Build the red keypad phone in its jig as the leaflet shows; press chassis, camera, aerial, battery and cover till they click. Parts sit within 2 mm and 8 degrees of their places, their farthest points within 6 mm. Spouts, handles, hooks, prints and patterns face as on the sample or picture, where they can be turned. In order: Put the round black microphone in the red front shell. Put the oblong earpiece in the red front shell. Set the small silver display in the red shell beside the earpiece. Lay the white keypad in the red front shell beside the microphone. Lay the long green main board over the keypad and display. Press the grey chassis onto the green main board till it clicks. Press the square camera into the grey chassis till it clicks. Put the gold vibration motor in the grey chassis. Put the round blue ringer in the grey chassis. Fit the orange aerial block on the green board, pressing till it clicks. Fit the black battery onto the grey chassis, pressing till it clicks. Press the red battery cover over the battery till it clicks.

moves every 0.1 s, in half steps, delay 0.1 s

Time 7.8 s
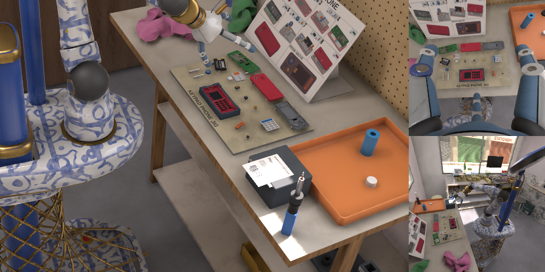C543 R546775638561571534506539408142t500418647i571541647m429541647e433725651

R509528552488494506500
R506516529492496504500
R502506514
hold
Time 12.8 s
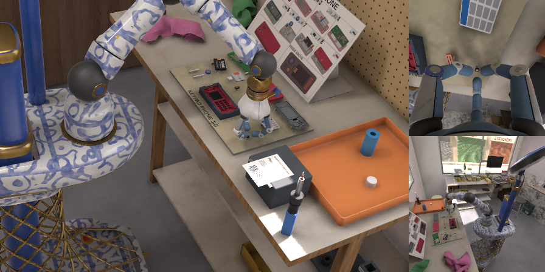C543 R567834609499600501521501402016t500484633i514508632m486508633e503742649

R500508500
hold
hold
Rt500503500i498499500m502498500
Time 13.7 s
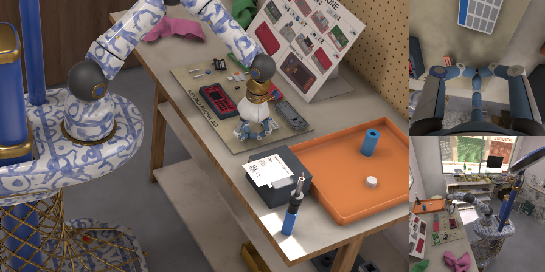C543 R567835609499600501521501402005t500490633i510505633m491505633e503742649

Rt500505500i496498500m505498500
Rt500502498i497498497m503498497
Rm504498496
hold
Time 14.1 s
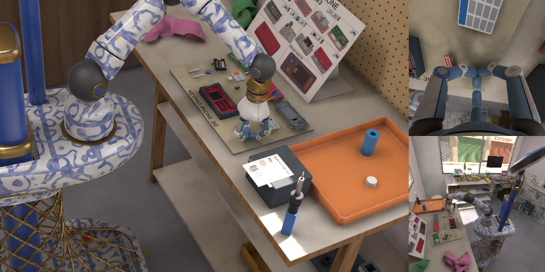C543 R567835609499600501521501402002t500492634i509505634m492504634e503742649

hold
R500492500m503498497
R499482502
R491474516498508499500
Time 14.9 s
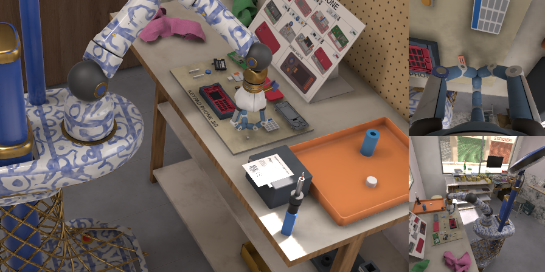C543 R562830617500600500509500400002t500491633i509505633m492504633e494739656

R463500570500534500500
R467502560502530501500
R473504552502524501500
R480506537500518500500
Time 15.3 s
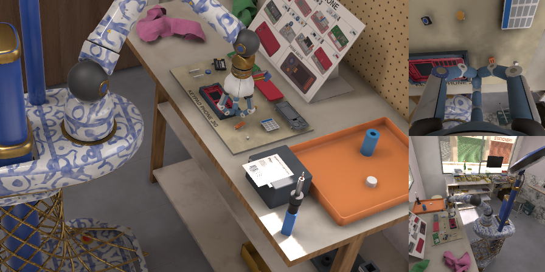C543 R555830631500600501486501401002t500491633i509505633m492504633e485739663

R486506522500512500500
R494502511
hold
hold
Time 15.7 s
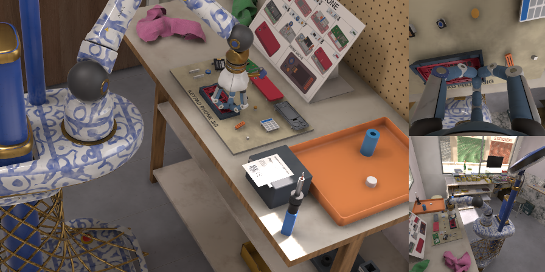C543 R553831635500600501478500402002t500491633i509505633m492504633e483739665

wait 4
R500502500
R500504500
R498506499
R498508499
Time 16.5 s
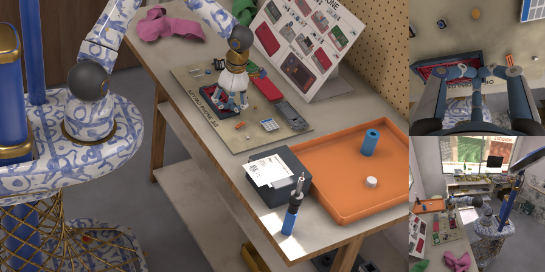C543 R553831635500600501479501402002t500491633i509505633m492504633e483739665

R500508500
R500506500
hold
hold
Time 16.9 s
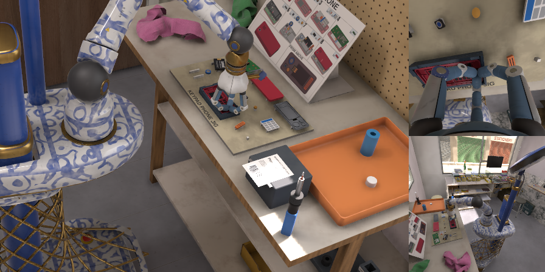C543 R553833635500600501479501402002t500491633i509505633m492504633e483740665

R501500498
hold
R500500500
Rt500501499i498499499m501499499
Rt500500499i499500500m501500500
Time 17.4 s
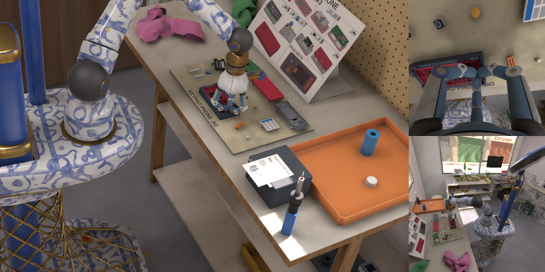C543 R553833635500600501479501402002t500491633i509505633m492504633e483740665

Rt500499500i501501500m499501500
Rt500498500i502501500m498501500
Rt500496500i503502500m496502500
Rt500495500i504502500m495503500
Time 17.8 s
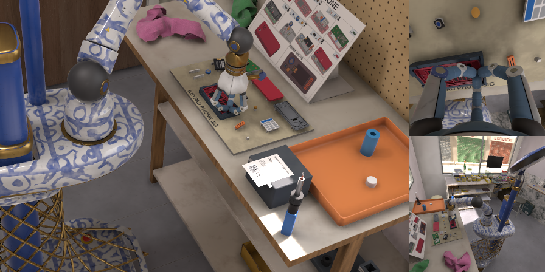C543 R553833635500600501479501402006t500489633i510506633m491505633e483740665

Ri502501500
Ri501501500
hold
hold
R500496500
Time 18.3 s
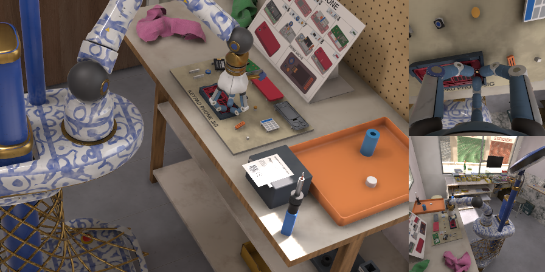C543 R553833635500600501479501402013t500485633i512507633m487508633e483740665

R500490500
R500484500
R500482500499500502500
R500480500
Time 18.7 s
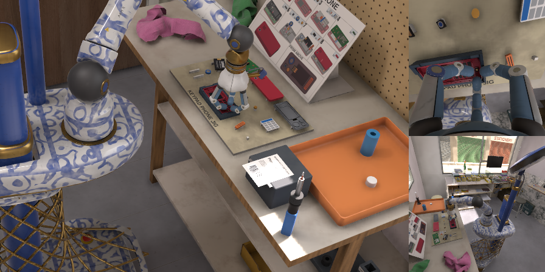C543 R553830635500600500479500402014t500485633i512507633m487508633e483739665

R500482500
R500486500
hold
hold
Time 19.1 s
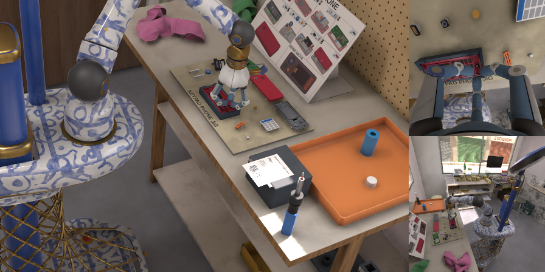C543 R553827635499600500479500402014t500485633i512507633m487508633e482738665

hold
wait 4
R503500510500494500500t500498500i502501500m499500500
R506500522500486500500
R512500544500472500500
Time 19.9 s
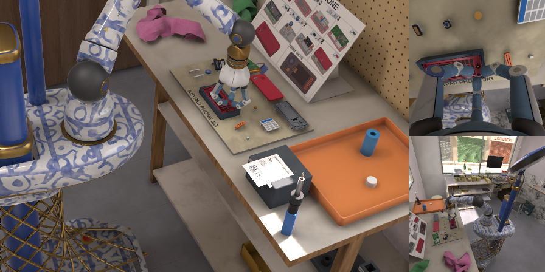C543 R553828638499600500483500401016t500484633i514508633m486508633e482739665

R518500563500458500500
R521500583500446500500
R523500590503442500500
R524502585503446500500
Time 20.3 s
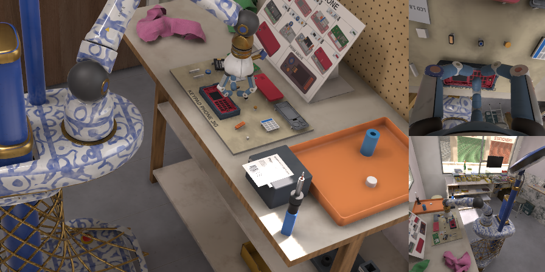C543 R558828653499600500519500402017t500484633i514508633m486508633e482740667

R521504573503452500500e510510503
R513508550500468500500e509506502
R507510528501482498500e506504502
hold
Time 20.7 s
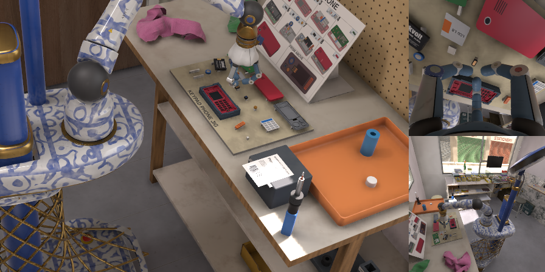C543 R561829664499600500543500410017t500483633i514508633m486508633e484742668

R500502503
hold
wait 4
R500506500
R500512500
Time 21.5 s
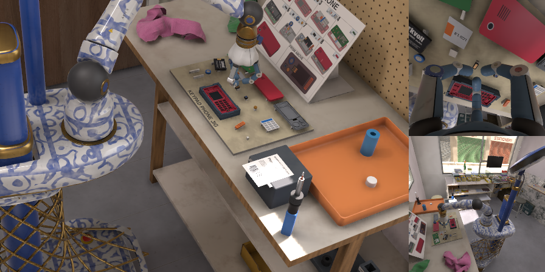C543 R561829665500600500543500410017t500483633i514508633m486508633e484743668

R500518500
R498520499
R498520499
R498518499
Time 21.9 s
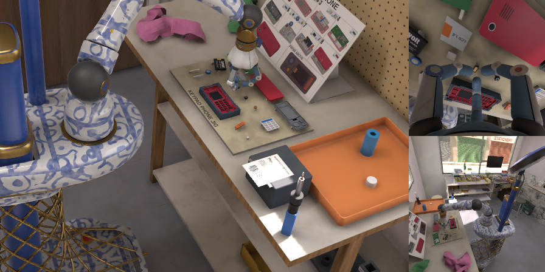C543 R561833665500600500543500410017t500483633i514508633m486508633e484744669

hold
hold
hold
Rt500506500i495497500m505497500
hold
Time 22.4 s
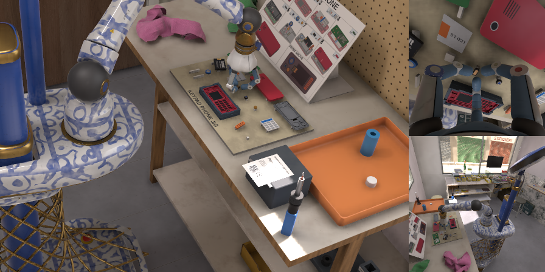C543 R561835665500600500543500410016t500484633i514508633m486508633e485744669

Rt500505500m505497500
Rt500505499i495497499m506497499
Rt500502498i497498497m504498497
Rt500503497i495497496m505497495
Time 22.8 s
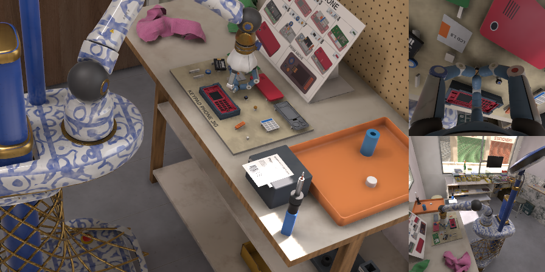C543 R561835665500600500543500410008t500488634i511506634m490506635e484744669

hold
hold
hold
R500492500
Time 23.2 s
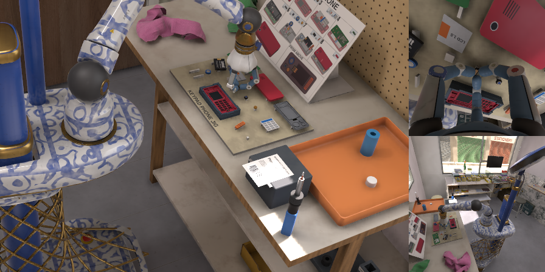C543 R561835665500600500543500410009t500488633i511506634m490506634e485744669

R498482499
R485474494
R466472489500498500500
R443478483500496500500
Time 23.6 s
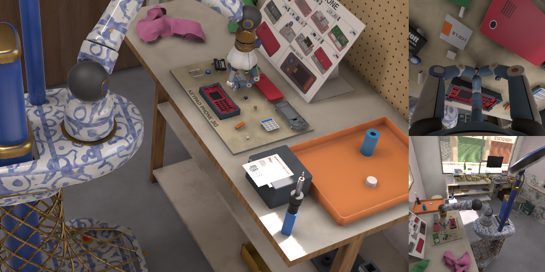C543 R559831664500600501543500410009t500488633i511506634m490506634e481741668

R430490477499494502500
R429500475499494502500e449462475
R438504479
R456506485499498502500
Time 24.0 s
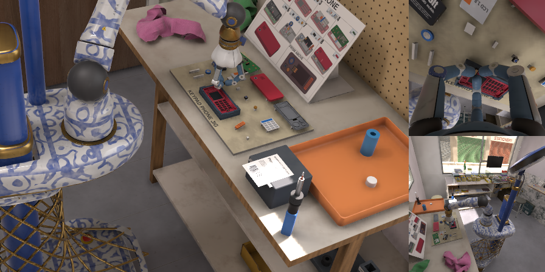C543 R545830660500600501547500412009t500488633i511506634m490506634e470733663

R476506492499498502500
R490504497
hold
R500500500
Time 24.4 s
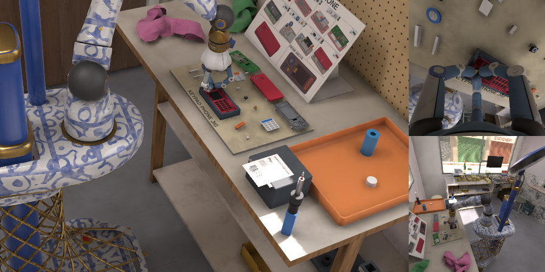C543 R540831658500600500548500412009t500488633i511506634m490506634e467732663

hold
hold
hold
hold
hold
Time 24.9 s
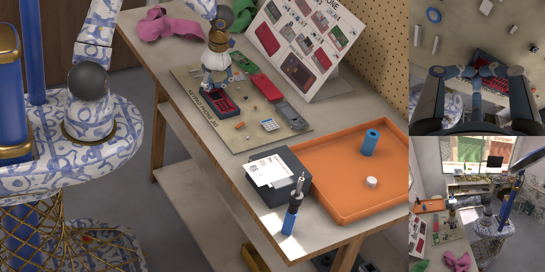C543 R540831658499600500548500412009t500488633i511506634m490506634e468732663

R500504500
R498506499
R500508500
R500508500
R500508500i495497496m504497497
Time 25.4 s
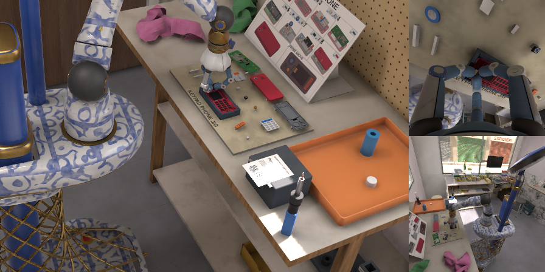C543 R540832658499600500548500412009t500488633i511506634m490506634e468732663

hold
hold
hold
Rt500502499i497499498m502499499
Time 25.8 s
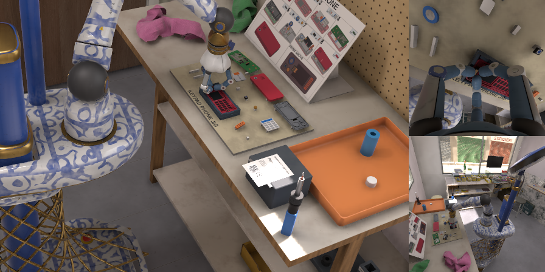C543 R540833658499600500548500412009t500488633i511506633m490506634e468733663

Rt500501500i499500500m501500500
Rt500499500i501500500m499501500
Rt500498500i502501500m498501500
Rt500497500i503501500m497501500
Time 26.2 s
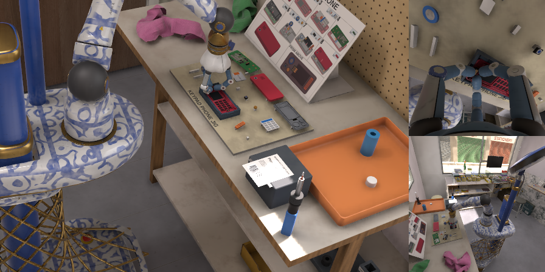C543 R540833658499600500548500412010t500487633i512507633m489506634e468733663

Rt500496500i503502500m496502500
Ri502501499m498502499
Rt500499499m499501499
hold
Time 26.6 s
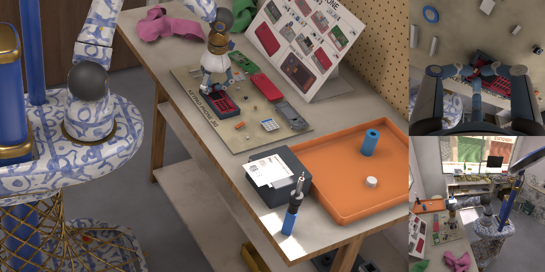C543 R540833658499600500548500412017t500484632i514508632m486508633e468733663

hold
R500496500
R501486498
R500476500
R500470500
R500470500
